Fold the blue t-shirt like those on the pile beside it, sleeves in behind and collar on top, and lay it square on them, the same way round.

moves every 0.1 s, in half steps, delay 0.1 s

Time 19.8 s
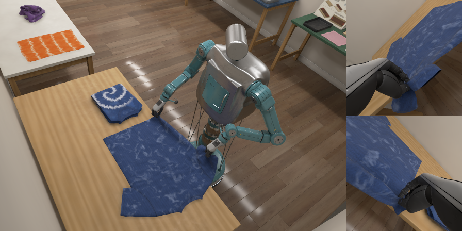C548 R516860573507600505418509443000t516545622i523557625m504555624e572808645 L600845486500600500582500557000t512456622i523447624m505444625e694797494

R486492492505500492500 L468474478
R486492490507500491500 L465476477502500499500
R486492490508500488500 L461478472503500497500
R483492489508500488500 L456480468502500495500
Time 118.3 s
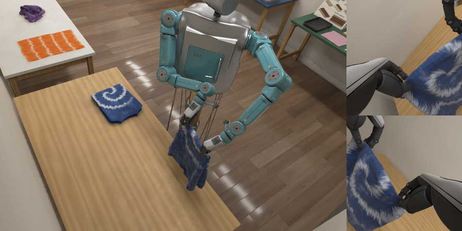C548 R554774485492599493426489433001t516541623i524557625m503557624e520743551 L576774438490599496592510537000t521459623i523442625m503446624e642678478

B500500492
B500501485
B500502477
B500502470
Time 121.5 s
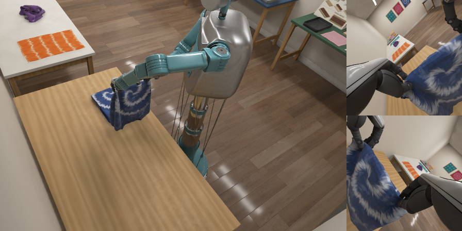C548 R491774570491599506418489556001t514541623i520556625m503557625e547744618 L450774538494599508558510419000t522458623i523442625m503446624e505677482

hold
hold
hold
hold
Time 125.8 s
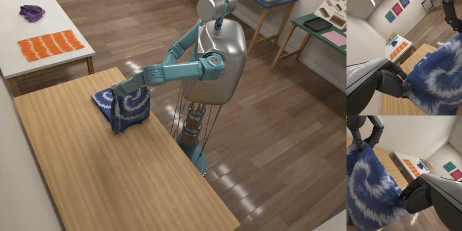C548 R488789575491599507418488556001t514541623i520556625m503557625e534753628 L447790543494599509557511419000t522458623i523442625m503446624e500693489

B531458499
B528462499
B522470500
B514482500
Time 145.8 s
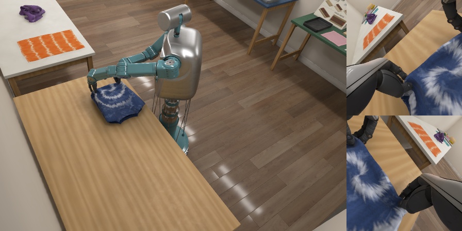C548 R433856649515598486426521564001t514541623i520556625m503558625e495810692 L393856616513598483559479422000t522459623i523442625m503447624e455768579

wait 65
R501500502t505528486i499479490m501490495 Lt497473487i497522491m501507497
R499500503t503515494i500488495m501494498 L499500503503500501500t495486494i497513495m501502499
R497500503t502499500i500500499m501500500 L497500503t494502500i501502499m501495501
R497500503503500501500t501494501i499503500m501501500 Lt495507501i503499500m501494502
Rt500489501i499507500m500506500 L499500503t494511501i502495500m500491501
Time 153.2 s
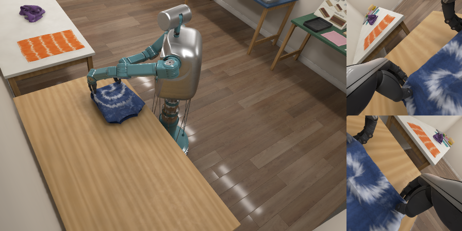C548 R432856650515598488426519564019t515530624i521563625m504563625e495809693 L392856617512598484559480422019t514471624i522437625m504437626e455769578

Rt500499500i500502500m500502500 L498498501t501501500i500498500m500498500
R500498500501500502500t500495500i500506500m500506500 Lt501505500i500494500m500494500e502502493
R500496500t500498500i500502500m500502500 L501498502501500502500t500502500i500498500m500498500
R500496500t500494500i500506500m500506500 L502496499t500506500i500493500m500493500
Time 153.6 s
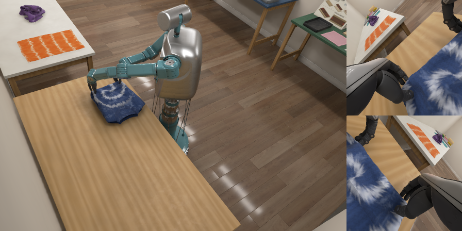C548 R432855650514598488426518564027t515526624i521568625m504568625e495810693 L392855617511598485559481422027t515474624i522432625m504432625e455768577

R500494500503500501500t500497500i500502500m500502500 L500492500503500501500t500502500i500498500m500498500
R500490500503500503500t500494500i500506500m500506500 L499490498503500503500t500506500i500494500m500494500e497496480
R501484497504498505500t500498500i500502500m500502500 L501486497506500504500t500502500i500499500m500499500
R501476497505496507500t500494500i500505500m500505500 L503478497506500504500t500506500i500495500m500495500
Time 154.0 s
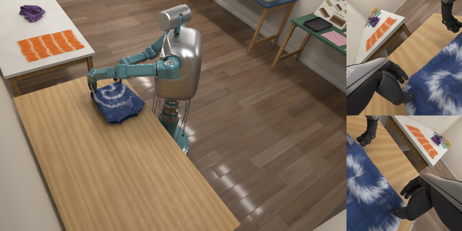C548 R432854650512599489426516565037t515521624i521573625m504573625e495809693 L392854617510599487559483421037t515479624i522427626m504427626e454766574

R503472497507496506500t500497500i500502500m500502500 L503472497506500504500t500502500i500498500m500499500
R504468499506496504500t500495500i500505500m500505500 L501468497506500504500t500506500i499495500m500495500e495470464
R503468497504496505500t500498500i500502500m500502500 L503466497506500504500t500502500i499498500m500498500
R502470495504494505500t500495500i500505500m500504500 L504466494506500504500t500505500i500495500m500495500
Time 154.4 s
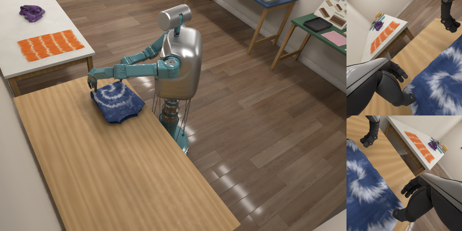C548 R433848649508599493423511563047t515516624i521578625m504578625e494809693 L392849616506599491560489421046t515483624i521423626m504423626e452760566

R505472492504492505500t500498500i500502500m500502500 L507466491505500502500t501502500i500498500m500498500
R508474486501490504500t500495500i500504500m500504500 L511466485505500502500t501505500i500496500m500495500
R510474481501488504500t500498500i500502500m500502500e491494504 L514466482t500502500i500498500m500498500
R511474479503488503500t500496500i500504500m500504500 L517464476503500503500t500505500i500496500m500496500
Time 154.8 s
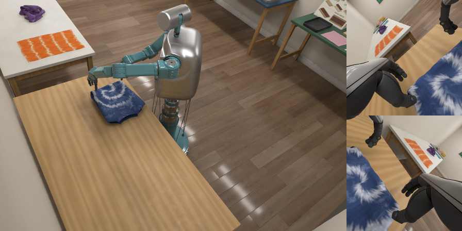C548 R434842648505600496419506559054t515512624i521582625m504582625e493808693 L394841615504600495560494420054t515488624i521419626m504418626e452752559

R512474476503488503500t500498500i500502500m500502500 L520462473503500503500t500502500i500498500m500498500
R516474470503488503500t500496500i500504500m500504500 L523462470505500502500t500504500i500496500m500496500
R518474468501488504500t500498500i500502500m500502500 L526460468t500502500i500498500m500498500
R518474463501490504500t500496500i500504500m500504500 L530460465503500501500t500504500i500496500m500496500
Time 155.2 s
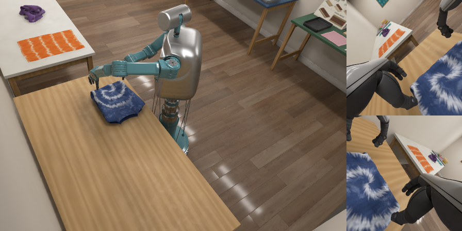C548 R436837643503600499414503551062t515509624i521585625m504585625e491807692 L398833609501600498560498420062t515491624i521415626m504415626e453742551

R517476466501490504500 L530460465503500503500
R511486479 L519476478
hold
R500500500500500500500 L500500500t500501500
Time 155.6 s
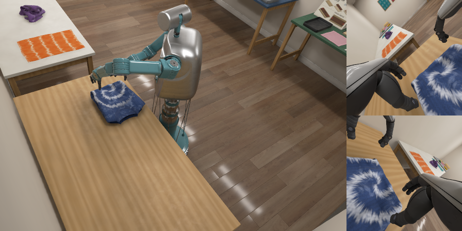C548 R440832636500600500411500546069t515505624i521589625m504589625e490806689 L403826603499600500560501420069t515495624i521411626m504411626e456733544

R498500501
hold
hold
hold
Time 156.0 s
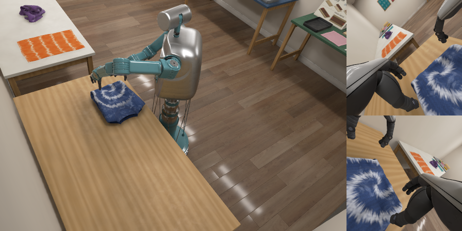C548 R440832636500600500411500546069t515505624i521589625m504589625e490806688 L403826603500600500560500420070t515496624i521411626m504411626e456733544

R500492500e499488503 L500492500e500494500
R500478500e501474502 L500478500e502476506
R500464500e503460501 L500462500e504456511
R501454502e504454499 L500450500e505446513
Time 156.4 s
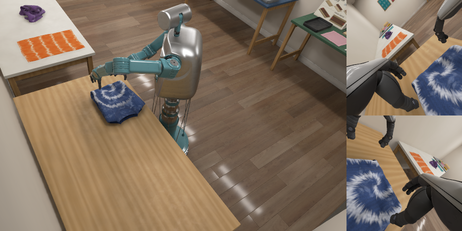C548 R439830636500600500411500546069t515505624i521589625m504589625e490804689 L403824603500600500560500420070t515496624i521411626m504411626e457730544

R500442500e501450497 L500442500e507440512
R500448500e501452497 L500450500e506446510
R500458500e502454499 L500458500e504456509
R500462500e504456500 L500462500e503460507
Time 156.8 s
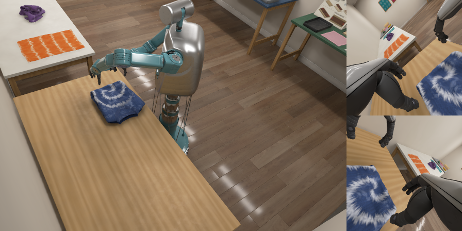C548 R439818636500600500411500546069t515505624i521589625m504589625e490794688 L403812603500600500560500420070t515496624i521411626m504411626e458718546

R500458500e504456499 L500458500e504458505
R500458500e504456499 L500458500e503460503
R502458499e502456499 L500458500e503460503
R500462500e503456501 L500460500e503462503
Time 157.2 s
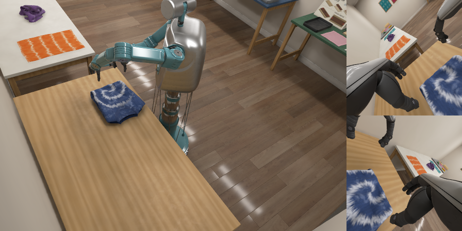C548 R439810636500600500411500546069t515505624i521589625m504589625e491784688 L403804603500600500560500420070t515496624i521411626m504411626e459710547

R500464500e504458500 L500466500e501466504
R500474500e507460502 L500474500e499472503
R500486500 L498486501e499486503
Le498500501
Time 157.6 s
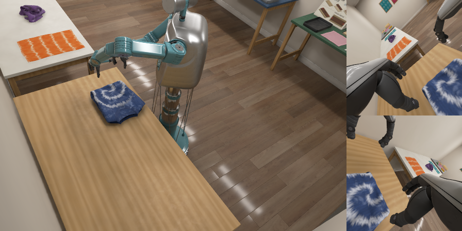C548 R440802636500600500411500546069t515505624i521589625m504589625e492775688 L403796603500600500560500420070t515496624i521411626m504411626e459702548

L500502500
hold
hold
hold
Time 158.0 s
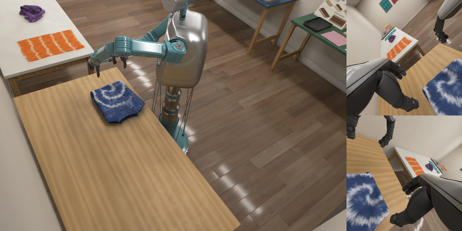C548 R439802636500600500411500546069t515505624i521589625m504589625e492774688 L403796603500600500560500420070t515496624i521411626m504411626e459702548

B498501500
B492506500
B484514500
B474522500
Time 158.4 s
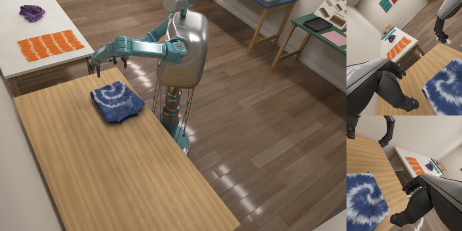C548 R441802635500600499411501546069t515505624i521589625m504589625e493774687 L405796602500600500560500420070t515496624i521411626m504411626e460702547

B465528500
B459533501
B455537501
B453539500
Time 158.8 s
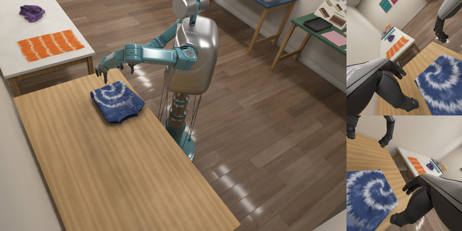C548 R456802620500600500411500545069t515505624i521589625m504589625e507774674 L420796586500600500561500420070t515496624i521411626m504411626e474702534

B453539500
B454538500
B458534500
B464529500
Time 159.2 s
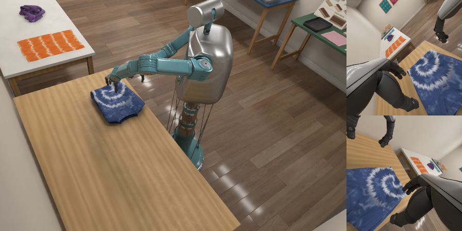C548 R476802600500600500411500546069t515505624i521589625m504589625e526774655 L440796567500600500561500420070t515496624i521411626m504411626e493702515

B472523501
B481516501
B490508500
hold
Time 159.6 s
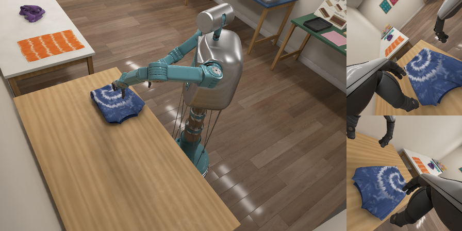C548 R487802590500600500411500545069t515505624i521589625m504589625e538774643 L451796556500600500561500421070t515496624i521411626m504411626e506702502

hold
hold
hold
hold
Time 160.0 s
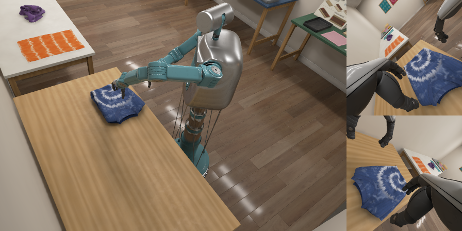C548 R486802590500600500411500545069t515505624i521589625m504589625e539774643 L450796557500600500561500420070t515496624i521411626m504411626e506702502

hold
hold
R500538522500506500500
R503574542500512500500
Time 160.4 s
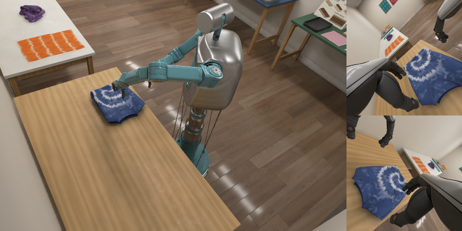C548 R486802590500600499411500546069t515505624i521589625m504589625e539774643 L450796557500600500561500420070t515496624i521411626m504411626e506702502

R505588552500516500500
R504584550500516500500
R503580546500516500500e529516525
R503576542500516500500e523512521
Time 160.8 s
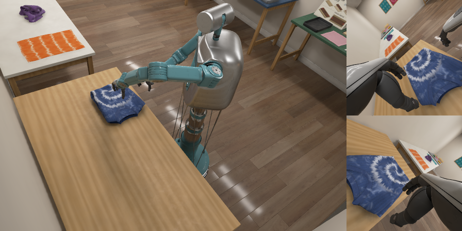C548 R487821601500600500417501556069t515505624i521589625m504589625e546779648 L450796557500600500561500420070t515496624i521411626m504411626e506702502

R502572540501516502500
R502570538501516502500
R500564534500516500500
R501560530500516500500i500499500m500499500
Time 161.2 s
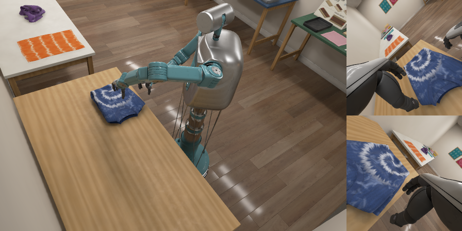C548 R488836609500600500424500565069t515505624i521589625m504589625e551782651 L450796557500600500561500420070t515496624i521411626m504411626e506702502

R501556525500514500500
R502552521500514500500
R500546517500516500500
R500542511500514500500
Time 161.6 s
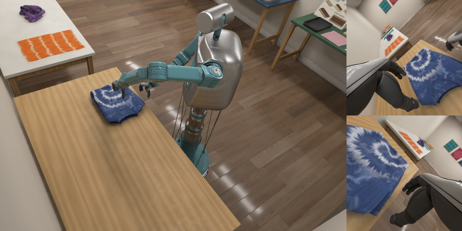C548 R488848614500600500432500573069t515505624i521588625m504588625e554784649 L450796557500600500561500420070t515496624i521411626m504411626e506702502

R499538509500508500500
R498534507501504502500
R498532505
R499532503e495496491
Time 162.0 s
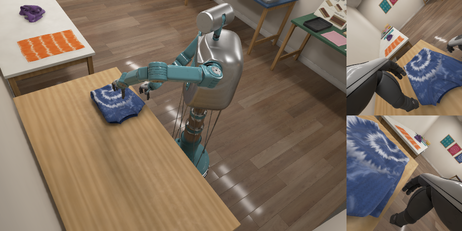C548 R487856616500600500436500577069t515505624i521588625m504588625e554784646 L450796557500600500561500420070t515496624i521411626m504411626e506702502

R499528503
R499524503
R499520503
R501516502
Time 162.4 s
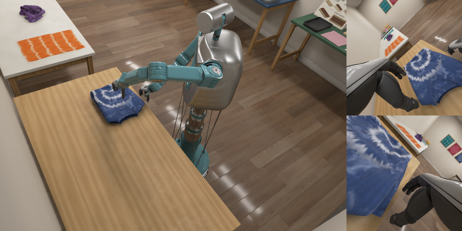C548 R487862617500600500436500577069t515505624i521588625m504588625e553784643 L450796557500600500561500420070t515496624i521411626m504411626e506702502

hold
R500502500
hold
hold
R494502496
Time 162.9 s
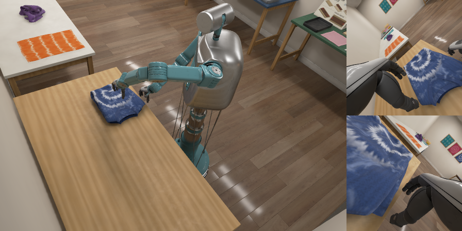C548 R487863617500600500436500577069t515505624i521588625m504588625e553784642 L450796557500600500561500420070t515496624i521411626m504411626e506702502

R489502494500502500500
R486502492
R489502494500502500500
R491502493
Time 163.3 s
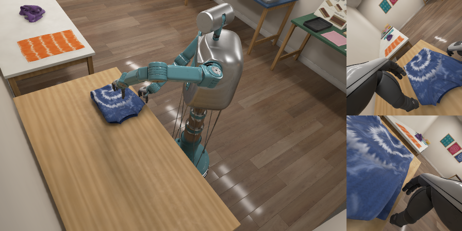C548 R485864616500600500437500577069t515505624i521588625m504588625e551783640 L450796557500600500561500421070t515496624i521411626m504411626e506702502

R492500495500502500500
R489498494
R491500493
R491500493
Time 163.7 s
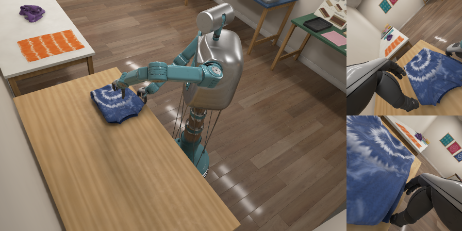C548 R483863614500600500438500578069t515505624i521588625m504588625e549782637 L450796557500600500561500420070t515496624i521411626m504411626e506702502

R491500493e486490492
R492498495e483490494
R492498495500502500500e486490492
R492500495e488492492
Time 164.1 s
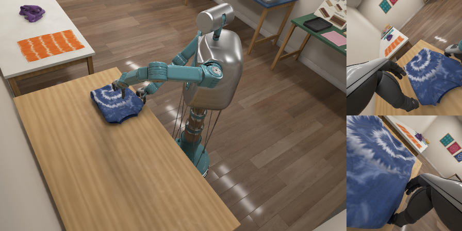C548 R481863613500600500438500578069t515505624i521588625m504588625e547780635 L450796557500600500561500420070t515496624i521411626m504411626e506702502

R494500496e488492492
R494500496e491492493
R494498496e492492495
R497500497e492494497
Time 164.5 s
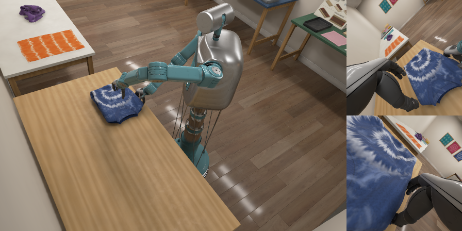C548 R480863612500600500438500579069t515505624i521588625m504588625e544778633 L450796557500600500561500420070t515496624i521411626m504411626e506702502

Re493494498
hold
hold
R501500502
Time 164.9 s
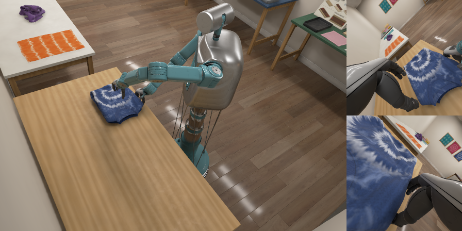C548 R480863612500600500438500579069t515505624i521588625m504588625e543777632 L450796557500600500561500420070t515496624i521411626m504411626e506702502

R503500503
R507498506
R509498507
R514498510
